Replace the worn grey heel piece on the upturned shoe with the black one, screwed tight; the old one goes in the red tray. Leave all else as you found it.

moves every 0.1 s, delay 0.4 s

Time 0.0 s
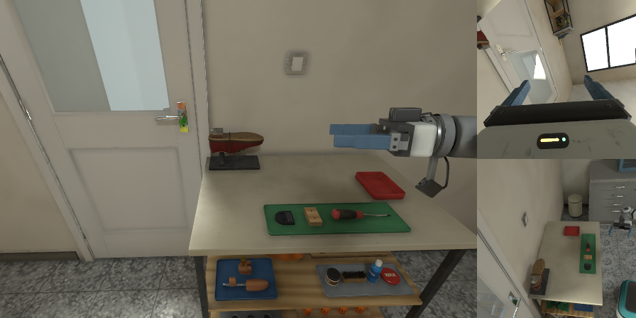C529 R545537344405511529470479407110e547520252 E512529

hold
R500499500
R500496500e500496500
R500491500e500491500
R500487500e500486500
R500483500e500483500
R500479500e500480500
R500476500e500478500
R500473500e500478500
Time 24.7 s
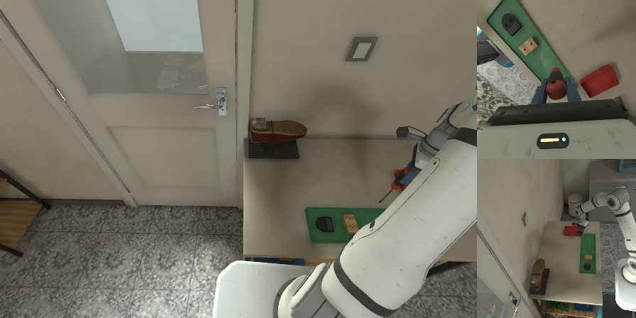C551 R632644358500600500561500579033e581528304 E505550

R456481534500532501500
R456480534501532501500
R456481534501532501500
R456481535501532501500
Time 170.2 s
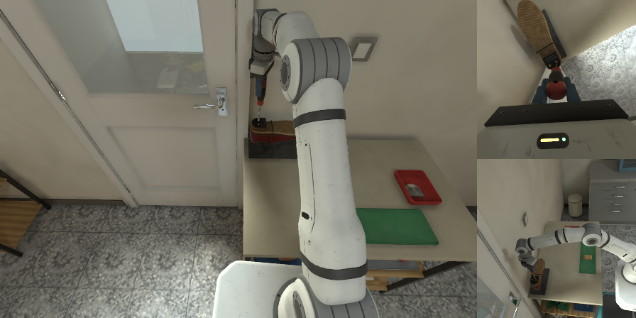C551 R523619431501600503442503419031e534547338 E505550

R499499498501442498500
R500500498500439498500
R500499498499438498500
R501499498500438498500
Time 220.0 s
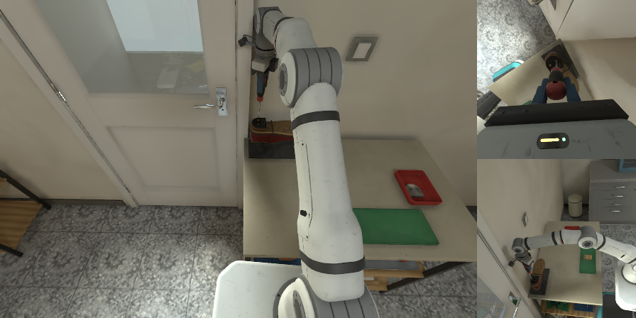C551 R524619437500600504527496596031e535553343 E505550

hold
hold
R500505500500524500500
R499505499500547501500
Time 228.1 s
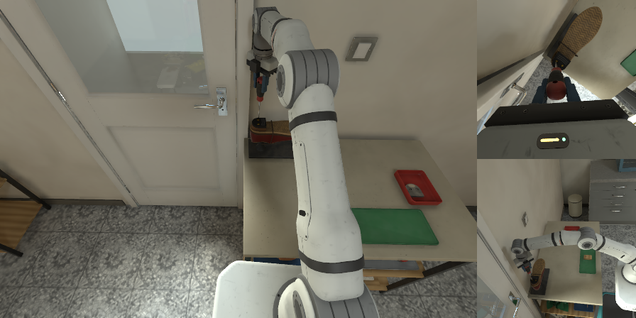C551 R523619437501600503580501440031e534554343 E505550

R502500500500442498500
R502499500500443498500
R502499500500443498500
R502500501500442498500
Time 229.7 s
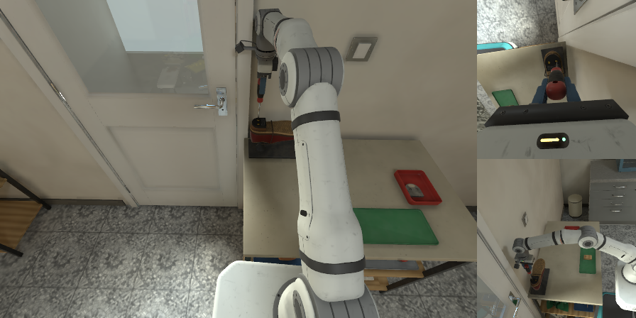C551 R524620437500600505508495600031e535553343 E505550

R499505500499533501500
R499505500500532501500
R499505499500532501500
R499505500499533501500
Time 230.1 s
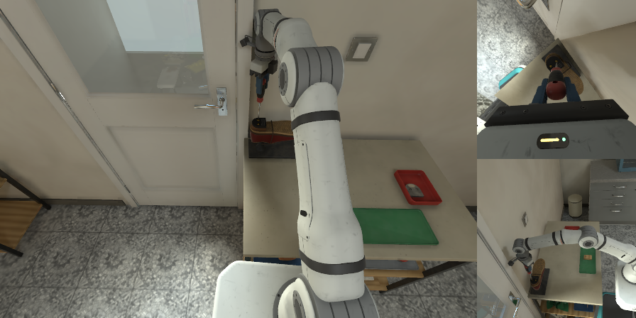C551 R524620437500600505566496575031e535553343 E505550

R499505501499533501500
R499505500499533501500
R499505500500533501500
R500500501500490499500
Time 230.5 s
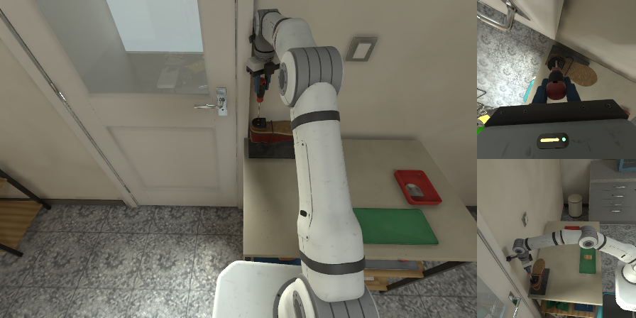C551 R524620436500600504591498541031e535552342 E505550

R501500501500478499500
hold
hold
hold
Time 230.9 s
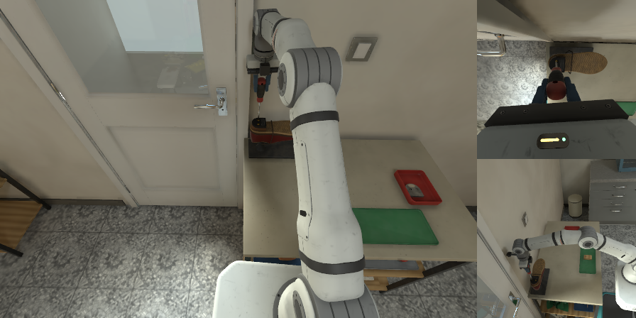C551 R523620436501600504600499504031e534553343 E505550

R500502500500505500500
R499504500500510500500
R499504500500513500500
R499504501500512500500
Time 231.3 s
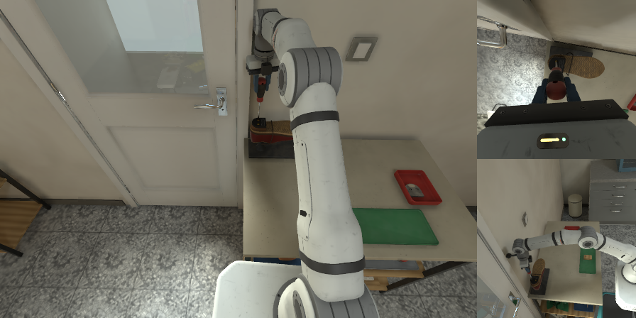C551 R524620436501600504597498524031e534553342 E505550

R500504501500510500500
R500504501500508500500
R500504501500507500500
R500504501500507500500
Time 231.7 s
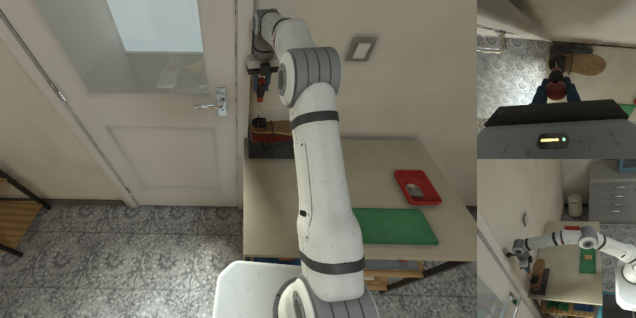C551 R523620436501600504599498511031e534553343 E505550

R500500501500500500500
R500500500500499500500
hold
hold
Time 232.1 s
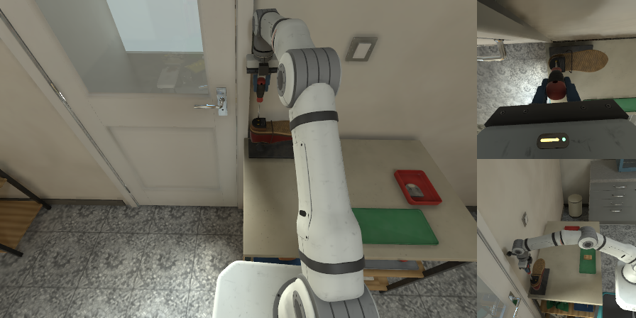C551 R523620437501600504600499502031e534553343 E505550

hold
R500499501
R500495501
R501489498499500501500
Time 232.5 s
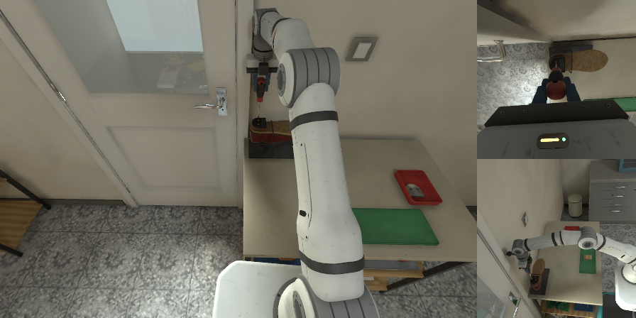C551 R523620436501600504600498503031e534553342 E505550

R504482486500499500500
R509480472500497499500
R523483463499492496500
R538489460498487493500
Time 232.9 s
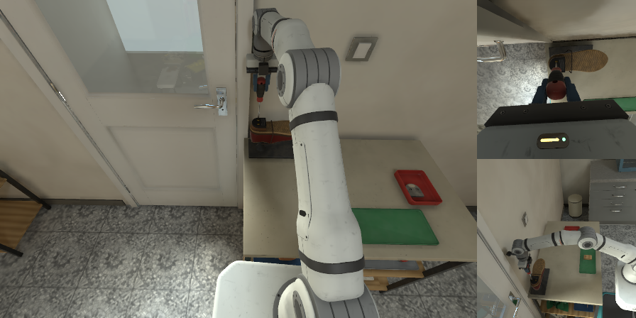C551 R523619436501600503600499503031e534553342 E505550

R548501461496484491500
R550511462495483491500
R549518463495483491500
R549520463495483491500
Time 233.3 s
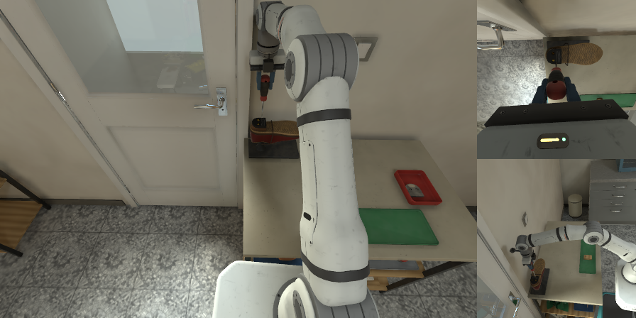C551 R530612426504600503599495510031e538539331 E505550

R549520463495484491500
R549521464495484491500
R549522464495484491500
R549522465495484491500
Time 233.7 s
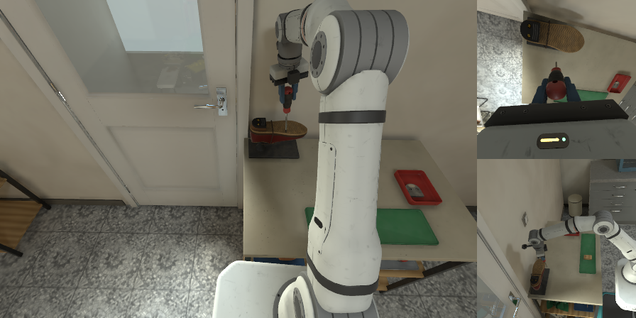C551 R550617410517599500593484534031e543531321 E505550

R548522465495484491500
R548523465495483491500
R548523465494484491500
R548523465494484492500
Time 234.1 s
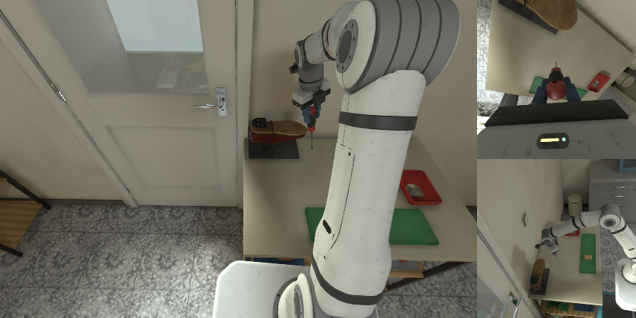C551 R570626395529596499580477556031e548526314 E505550

R548523465493485492500
R548523465492485491500
R547523465491485491500
R547524465491486491500
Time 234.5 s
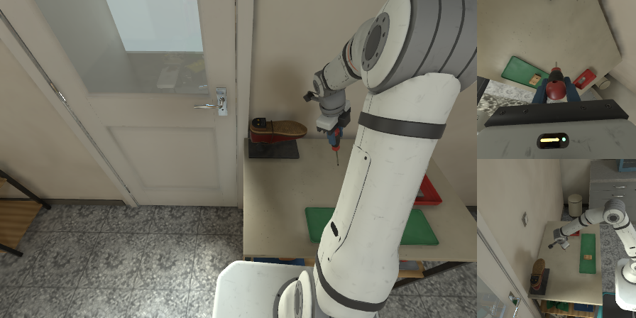C551 R590636381541591500562473574031e554524310 E505550

R548524465491486491500
R548523465490486491500
R548523465490487491500
R548523465489487491500
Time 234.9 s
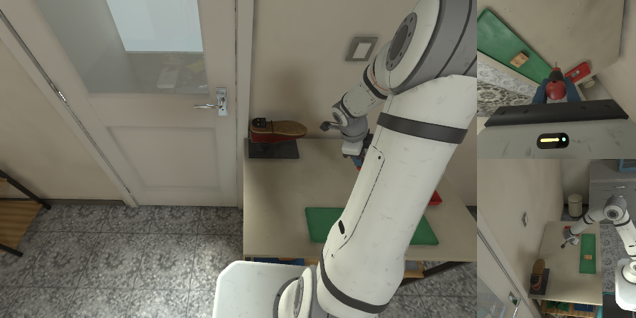C551 R610646367551586500541476588031e562526310 E505550

R548523466489488491500
R546523467489488492500
R538523473491490493500
R528523480493493494500
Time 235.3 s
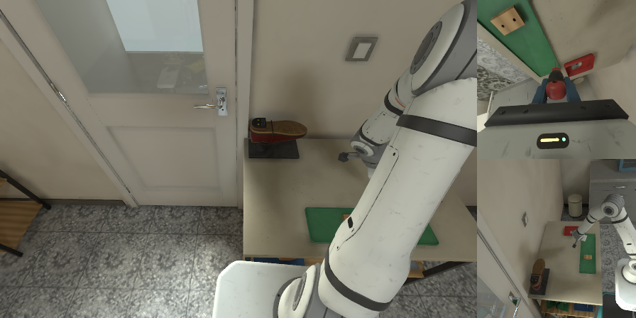C551 R630655353561579499520485597031e573530312 E505550

R516522489
R507521496499499498500
R502513499
hold
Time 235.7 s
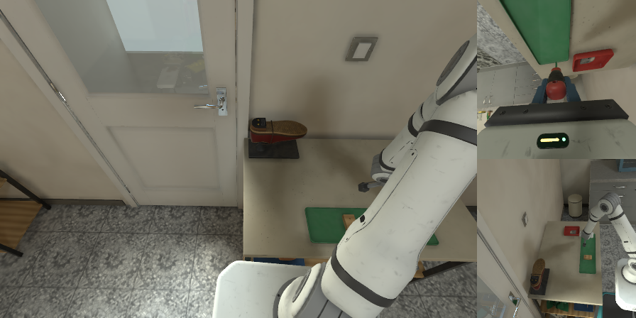C551 R646665340569572499504498600031e586537314 E505550

R500500500500500500500
hold
R499502500500500500507
R493509499
